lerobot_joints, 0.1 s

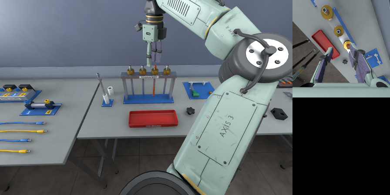R joints 34 122 -78 77 121 -107 160, 730 104 268, -1 0 -100, 94 -33 -1, 47. Torso joints 577. Camera 236 19 511, 70 17 -69, 23 -97 0
{"j1.pos": 34.3, "j2.pos": 122.2, "j3.pos": -78.1, "j4.pos": 77.2, "j5.pos": 120.7, "j6.pos": -107.0, "j7.pos": 160.2, "grip.pos": 39, "t1.pos": 577.4}

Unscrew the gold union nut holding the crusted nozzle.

{"j1.pos": 32.4, "j2.pos": 122.8, "j3.pos": -81.5, "j4.pos": 71.8, "j5.pos": 120.0, "j6.pos": -106.5, "j7.pos": 164.0, "grip.pos": 39, "t1.pos": 576.3}
